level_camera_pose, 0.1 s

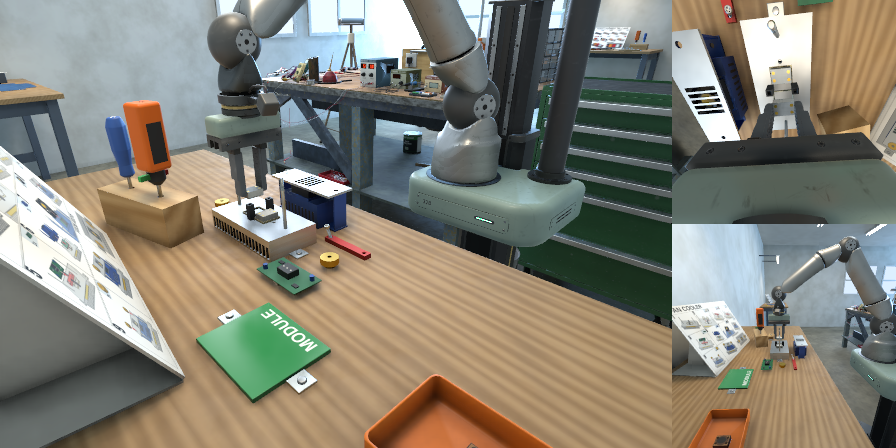R -148 236 664, 0 100 0, -74 0 -67, 29. Base. Camera 321, -1 42 91, 100 2 0
R463559416500600500426500433029 B500500500

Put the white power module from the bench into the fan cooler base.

R463563416500600500426500433019
